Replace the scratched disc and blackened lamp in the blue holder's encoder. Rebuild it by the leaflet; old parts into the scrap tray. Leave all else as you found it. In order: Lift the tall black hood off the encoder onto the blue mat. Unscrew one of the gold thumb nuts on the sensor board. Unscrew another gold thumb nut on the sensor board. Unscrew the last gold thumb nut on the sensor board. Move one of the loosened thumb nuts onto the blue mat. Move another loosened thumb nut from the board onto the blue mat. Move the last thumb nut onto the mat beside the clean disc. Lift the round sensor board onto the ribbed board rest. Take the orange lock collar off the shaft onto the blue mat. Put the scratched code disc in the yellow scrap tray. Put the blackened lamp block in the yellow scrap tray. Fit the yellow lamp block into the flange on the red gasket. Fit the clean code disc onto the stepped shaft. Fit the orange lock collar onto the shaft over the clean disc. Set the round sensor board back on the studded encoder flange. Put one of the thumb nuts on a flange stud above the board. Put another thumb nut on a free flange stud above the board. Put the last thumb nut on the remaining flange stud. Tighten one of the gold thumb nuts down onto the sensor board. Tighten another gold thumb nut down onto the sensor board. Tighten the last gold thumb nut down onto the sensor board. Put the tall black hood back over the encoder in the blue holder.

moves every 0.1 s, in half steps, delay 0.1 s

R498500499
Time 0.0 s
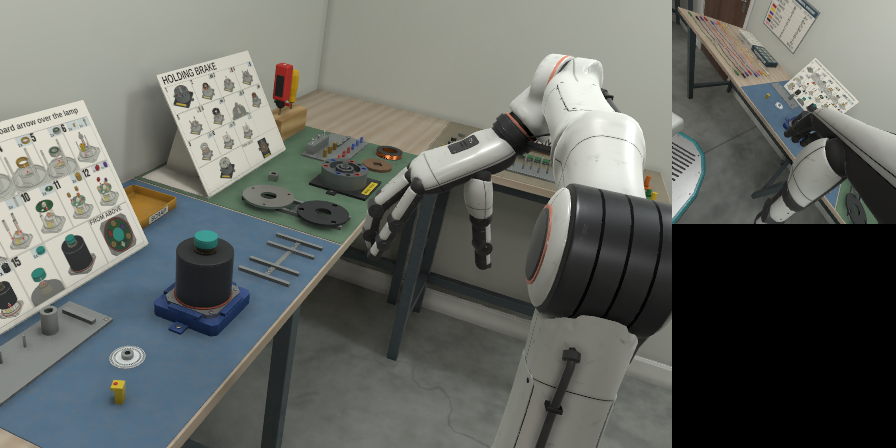C527 R553605442500600499400500498136t521485675i530648677m506649678r482650673l460647646e562550349

B499497500
B497488500
B494476500
R501500503 B491465500
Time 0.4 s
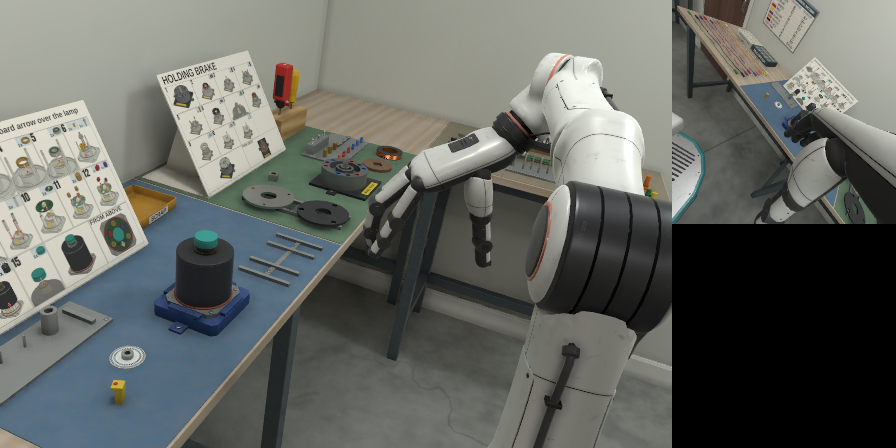C527 R553604445500600500400500498136t521485675i530648677m506649678r482650673l460647646e562550351

B488455500
B487448500
B486443500
B484440500
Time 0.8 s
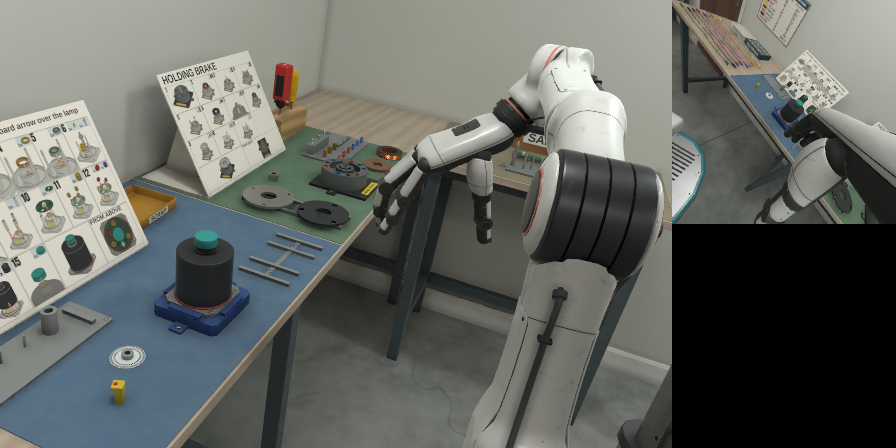C527 R559605466500600499400500498136t521485675i530648677m506649678r482650673l460647646e567550370

B484438500
B484439500
B486443499
B487449499
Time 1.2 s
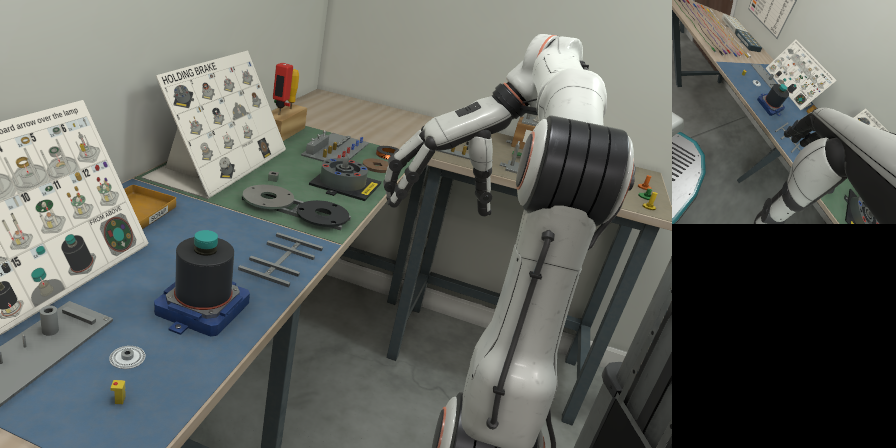C527 R565605493500600499400500498136t521484675i530648677m506649678r482650673l460647646e573550397

B489458500
B491468501
B494478500
B498489500
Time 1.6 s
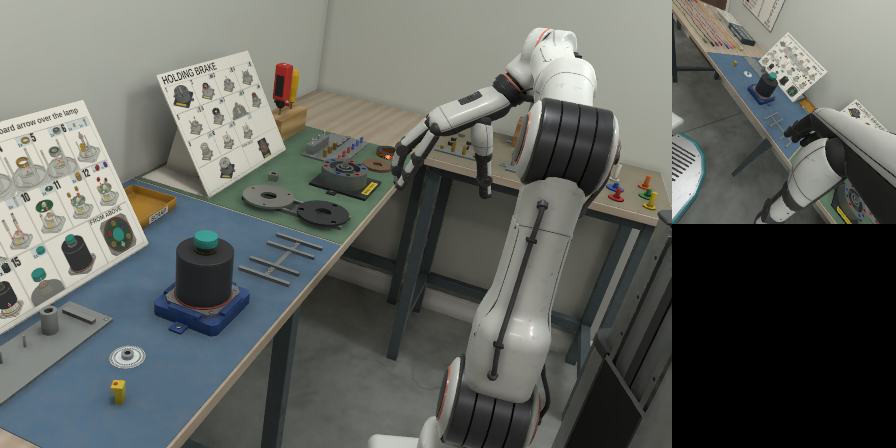C527 R569605511500600499400500498136t521484675i530648677m506649678r482650673l460647646e578550416

hold
hold
hold
hold
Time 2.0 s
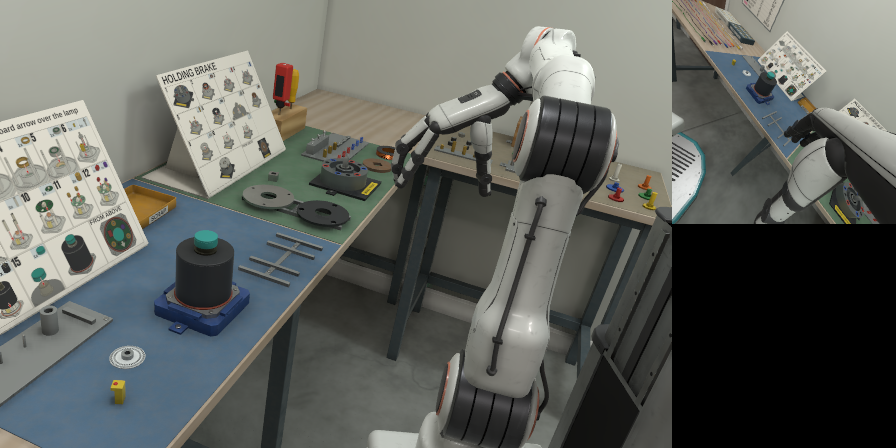C527 R569604512500600499400500498136t521484675i530648677m506649678r482650673l460647646e578550419

hold
hold
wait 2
R498498499e501512503
Re501524503
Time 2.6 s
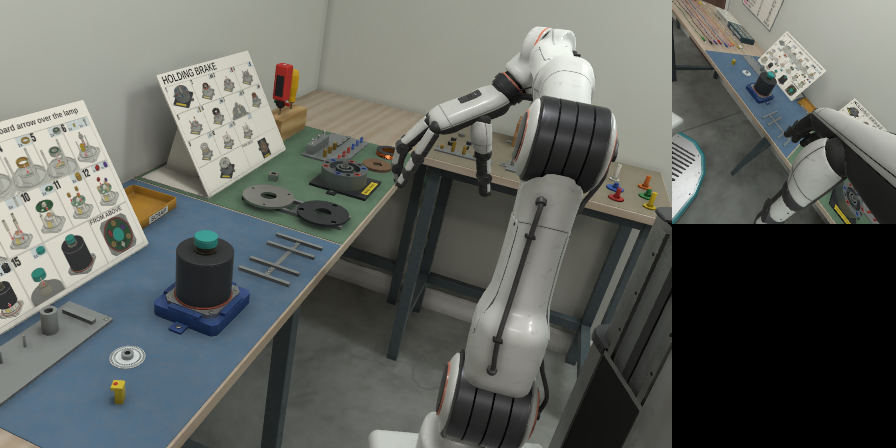C527 R569605512500600499400500498136t521484675i530648677m506649678r482650673l460647646e578550419

Re502532504
Re501534506
R499498497e501532506
Re501526506
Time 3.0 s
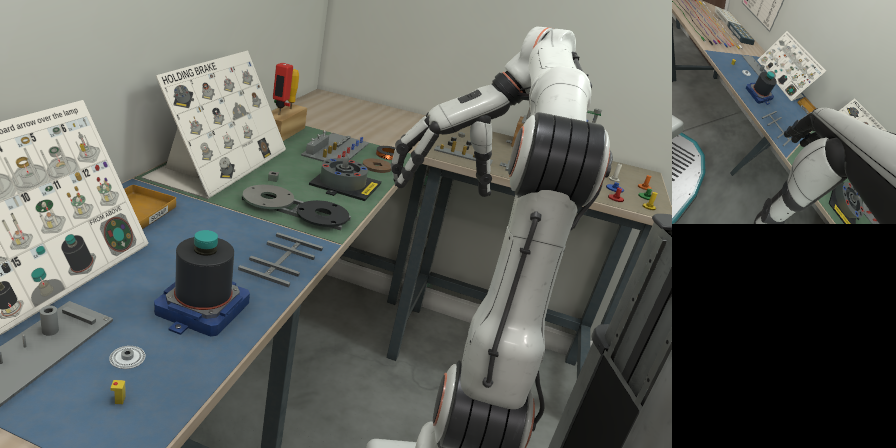C527 R569605513500600499400500498136t521484675i530648677m506649678r482650673l460647646e578556420

R498500499
hold
hold
hold
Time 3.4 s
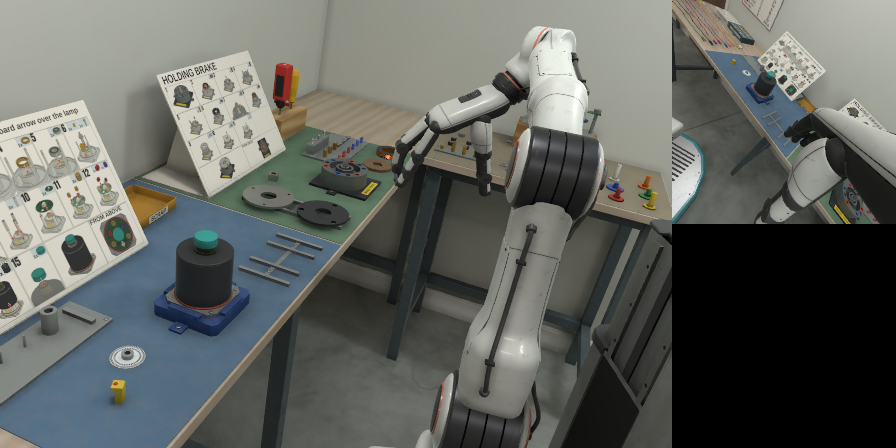C527 R569604512500600499400500498136t521484675i530648677m506649678r482650673l460647646e579560421

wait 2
Ri501500500r500497501
Ri502500500m501500500r500465500l501486506
Ri503500500m502500500r501423476l505444506
Rm503500500r503419439l510414476
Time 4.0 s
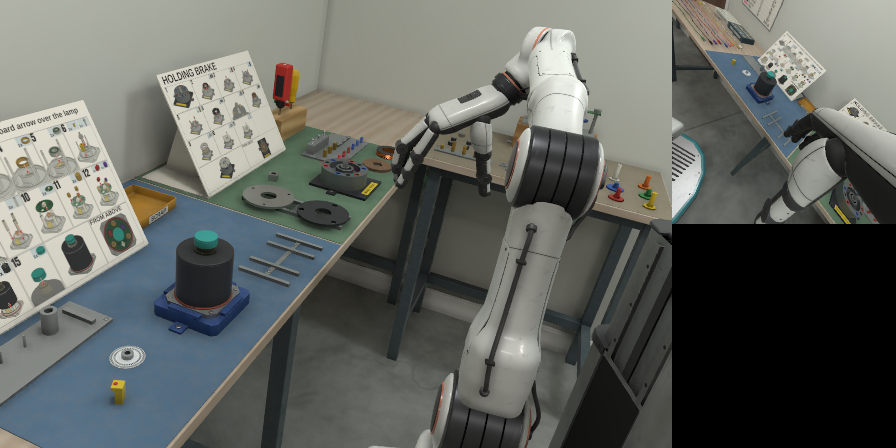C527 R569605512500600499400500498136t521485675i531648677m506649678r482625674l461637651e579560421

Rr503450431l508431440
Rr502485454l504469439
Rr501498483l501497469
Rl501500492
